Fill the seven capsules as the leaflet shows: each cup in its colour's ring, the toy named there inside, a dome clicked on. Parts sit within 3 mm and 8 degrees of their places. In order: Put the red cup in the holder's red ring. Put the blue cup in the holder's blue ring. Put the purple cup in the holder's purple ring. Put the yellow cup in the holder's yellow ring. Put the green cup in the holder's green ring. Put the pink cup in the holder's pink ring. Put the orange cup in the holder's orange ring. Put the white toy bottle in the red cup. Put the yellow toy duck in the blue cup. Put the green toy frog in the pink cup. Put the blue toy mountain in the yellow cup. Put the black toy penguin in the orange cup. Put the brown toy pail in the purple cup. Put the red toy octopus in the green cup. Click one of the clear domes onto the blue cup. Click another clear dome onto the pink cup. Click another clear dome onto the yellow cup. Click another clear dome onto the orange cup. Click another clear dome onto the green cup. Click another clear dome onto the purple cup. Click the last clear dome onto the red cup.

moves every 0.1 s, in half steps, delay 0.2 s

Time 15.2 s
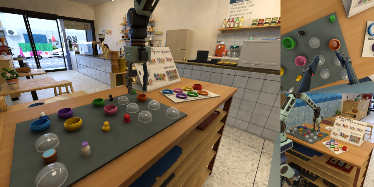C520 R495546387500600500581500558068e537429326

R409498442500478500500
R410500444500476500500
R408498443500476500500
R409498442500478500500
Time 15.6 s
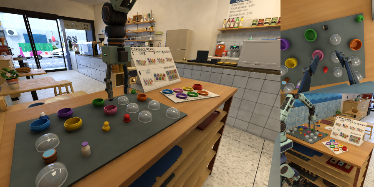C520 R475546374500600500570500571068e530431322

R411498443499478502500
R410500444499476502500
R411500446500478500500
R411500443502478501500
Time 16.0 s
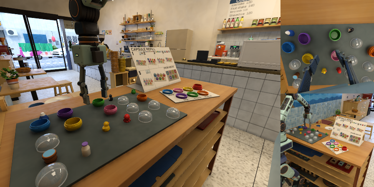C520 R455545361500600500556500583068e521435318

R411498443501476503500
R411500446499476502500
R420504451500476500500
R432510457502480501500
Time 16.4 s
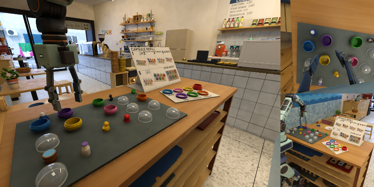C520 R436545349500600500540500591068e511443315

R451514469501488503500
R469516482
R486512493
hold
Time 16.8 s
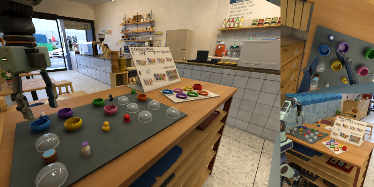C520 R422546340500600500528499596068e502454312

R500500500
hold
hold
hold
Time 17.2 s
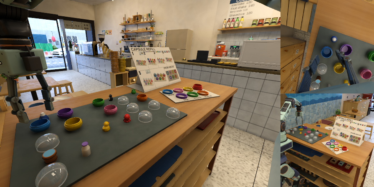C520 R420548338500600500527500596068e501456311

hold
R498520499
R498540496498500499500
R498548496
R498536499
R500520500
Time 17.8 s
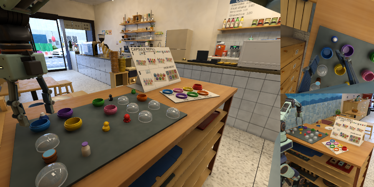C520 R419553338500600500527500596068e500458312

hold
R500500500
R500500500500500500481
hold
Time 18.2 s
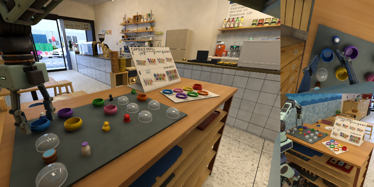C520 R419558338500600500527500596068e499460312

hold
hold
hold
hold
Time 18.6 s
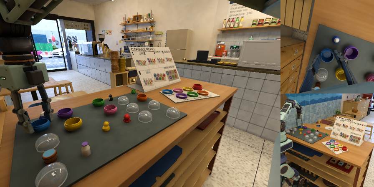C520 R419558338500600500527500596053e498460312

R500474500500500500496
R503450502
R522436514500502500500
R542440531500506500500
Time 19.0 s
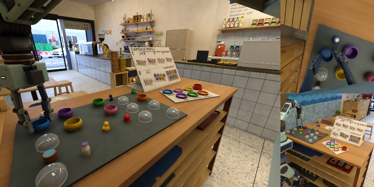C520 R419557338500600499527500596052e499459312

R558458543500518500500
R566480549499530497500
R575494557499534497500
R582498564500532500500
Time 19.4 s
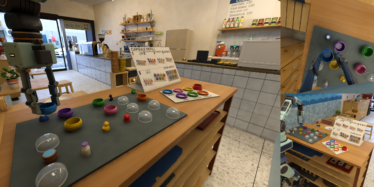C520 R427544344499600500533500594052e506449313

R586498565500532500500
R585500564500532500500
R583500563501530498500
R585500564501530498500
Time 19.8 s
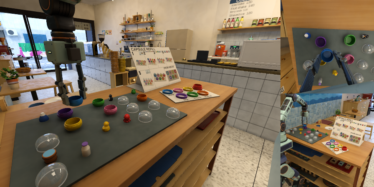C520 R444543357500600500556500583052e515440317

R585498567500532500500
R587498568500532500500
R588500566498530499500
R585500564499530497500
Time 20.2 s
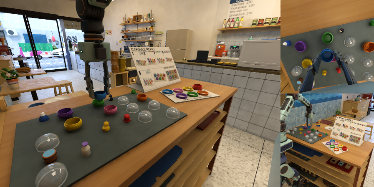C520 R460543369500600500571500570052e524434321

R586500565501532498500
R586498565500532500500
R588498566500532500500
R585500567501530498500
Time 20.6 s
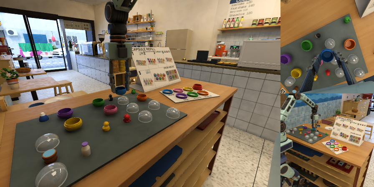C520 R481543386500600500587500549052e531432326

R585500564501530498500
R586500565500532500500
R585500564502532501500
R585500564503530499500
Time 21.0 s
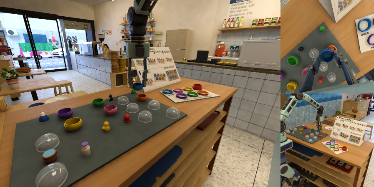C520 R500543401501600500596500527052e537433332

R585500564501530498500
R585500567500530500500
R585500564500532500500
R580500561502532501500
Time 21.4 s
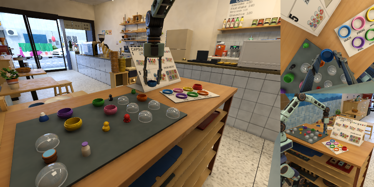C520 R516543413500600500600500506052e542436339

R568504553503528499500
R554510541501524498500
R539514528501514498500
R526516519
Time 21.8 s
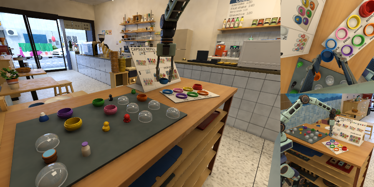C520 R535543428500600500598500480052e548442347

R512512511
hold
hold
hold
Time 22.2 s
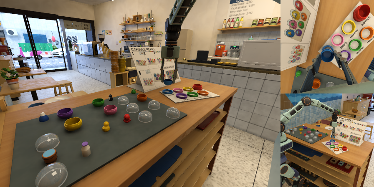C520 R541546433500600500596500474052e550445351

hold
hold
hold
R502520497499500502500
R503538495
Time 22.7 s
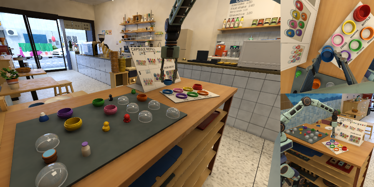C520 R541546433501600501597500474052e550445351

R503546495
R502540497
R501534498
R500528500500500500513
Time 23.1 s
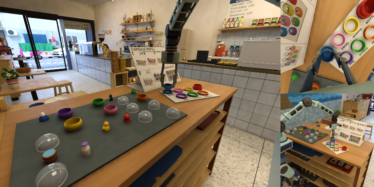C520 R541554432500600500597500474052e550447352

R500516500
hold
hold
hold
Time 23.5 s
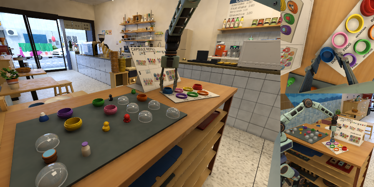C520 R541558432500600500597500474064e549449354

hold
R500474500
R495452497500500500503
R473448482500494500500
R447464464500488500500
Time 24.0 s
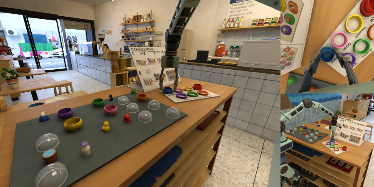C520 R541557432500600500597500474065e549448353

R426478453500478500500e465470462
R419490448501470498500
R413496447501466498500
R410498444498468499500
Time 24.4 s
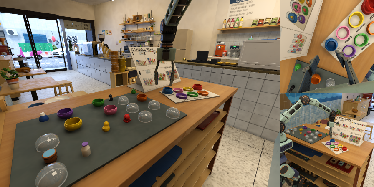C520 R532548425500600500599501483068e546441346

R408498443497470501500
R411500443500470500500
R408498443500472500500
R409498442498472499500
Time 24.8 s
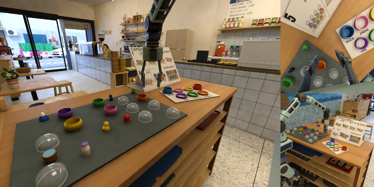C520 R512547413500600500600500507068e539438339

R410498444500470500500
R410498444499470502500
R408498443499470502500
R408500443500472500500
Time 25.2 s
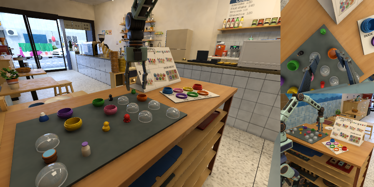C520 R495547402501600501596499527068e532436332

R407498441500470500500
R409498442500470500500
R410498444500472500500
R409498442500470500500
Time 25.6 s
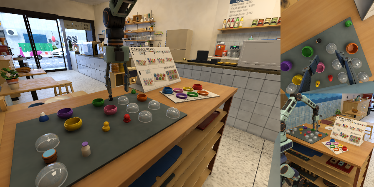C520 R475546389500600501588499548068e525438327

R409500442499470502500
R409500442499472502500
R408500443500470500500
R410500444500468500500
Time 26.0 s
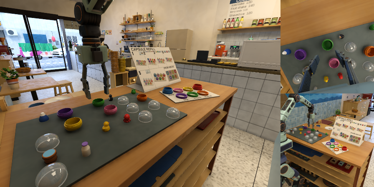C520 R453546374500600501573499568068e517442323

R426504453500472500500
R439508462499476502500
R456514473499486502500
R472516484
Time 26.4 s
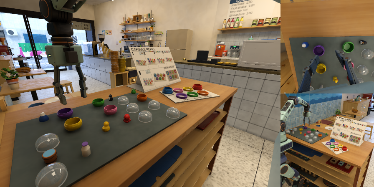C520 R435546362501600501556499583068e508451320

R487512491
hold
hold
hold
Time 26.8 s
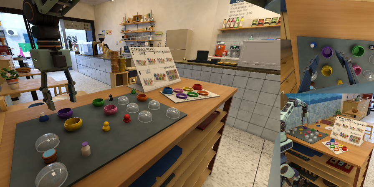C520 R428549358501600500551500586068e503457319

hold
hold
hold
R500520500
R500538500
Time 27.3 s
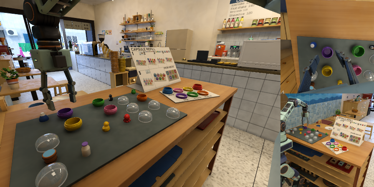C520 R428549358500600500551500586068e504457319

R500544500
R499534502
R500520500
hold
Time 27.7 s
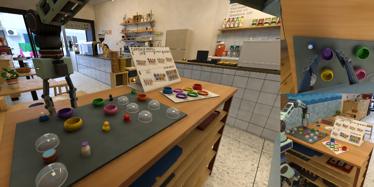C520 R428556358500600500551500586068e503459320

hold
R500498500500500500482
hold
hold
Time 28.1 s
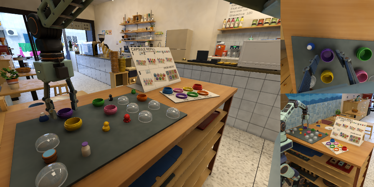C520 R428558358500600500551500586068e502460320

hold
hold
hold
R500500500500500500496
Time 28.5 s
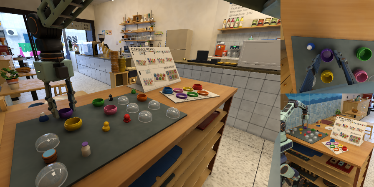C520 R428558358500600500551500586052e502460320

hold
hold
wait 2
R500476500
R503452502
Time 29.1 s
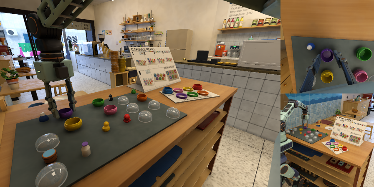C520 R428558358500600500551500586051e502460320

R524436511
R547440519500504500500
R568458528500518500500
R579480533500530500500
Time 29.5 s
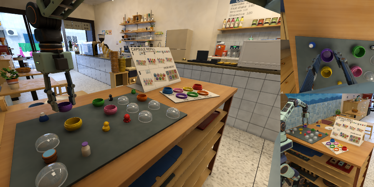C520 R430549359500600500551500586051e505455320

R588496537498532499500
R595498542498530499500
R596500543498528499500
R595500542498528499500
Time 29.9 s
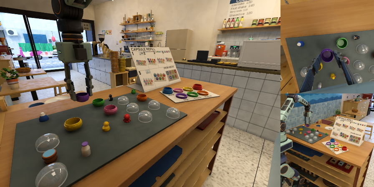C520 R446543366499600501565500576051e515442320

R596500540501528498500
R598498541501526498500
R596498540500526500500
R596500543498528499500
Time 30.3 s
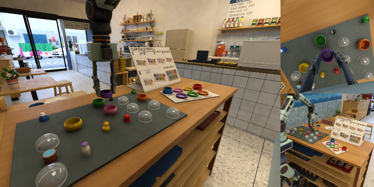C520 R465543375499600500579500562051e525434322

R598500541498528499500
R596500540500528500500
R598500541501528498500
R596500543499526497500
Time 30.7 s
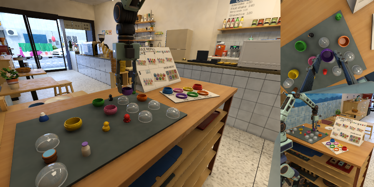C520 R488543385499600500591501542051e534429324

R596500543498528499500
R598500541500528500500
R596498540501528498500
R598500541501528498500
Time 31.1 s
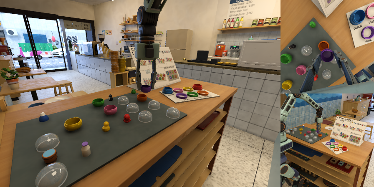C520 R509543395500600500598500521051e541427327

R598500541500526500500
R599500542500528500500
R596500540501530498500
R592502539501530498500
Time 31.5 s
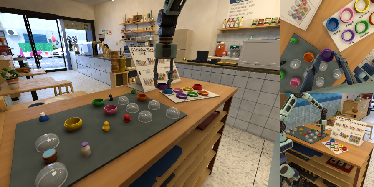C520 R531543404500600500600500501051e548427331

R582504536500526500500
R566508527500520500500
R545516518501512498500
R527518513
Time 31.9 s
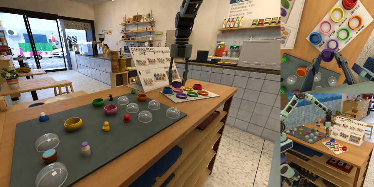C520 R550543413500600500598500479051e554429337

R514512507
hold
hold
hold
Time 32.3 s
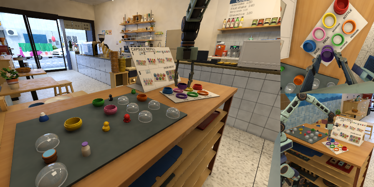C520 R557547416500600500597500474051e556431340

hold
hold
hold
R500516500
R499534497
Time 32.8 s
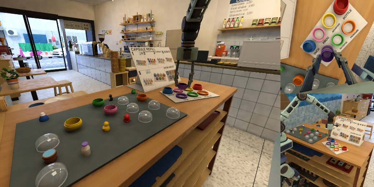C520 R557547416500600500597500474051e556431340

R499542497
R499538497
R501532498
R501526498500500500513
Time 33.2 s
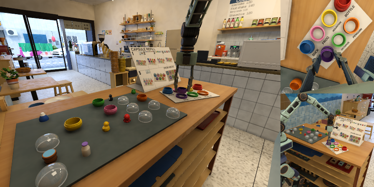C520 R557554415500600500597500474051e555433342

R500514500
R500504500
hold
hold
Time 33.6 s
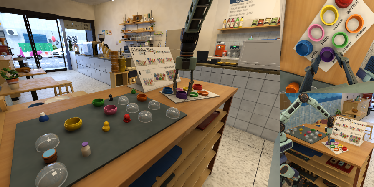C520 R557558415500600500597500474064e555436344

hold
R500476500
R497452498500500500503
R473448482502494501500
R446464466499488502500
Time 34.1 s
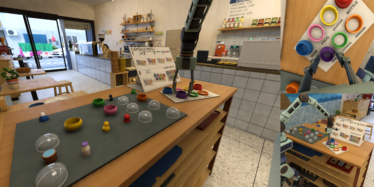C520 R557556415500600500597500474065e555435344

R426480453498478499500
R419490448500470500500
R414496445500468500500
R412498444500468500500
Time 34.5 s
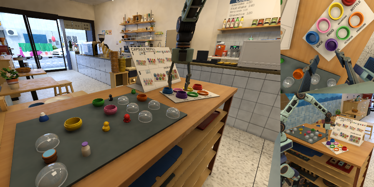C520 R547548409500600500599500483068e553428335

R409498442497470501500
R411498443497472501500
R410498444500470500500
R411498443500470500500
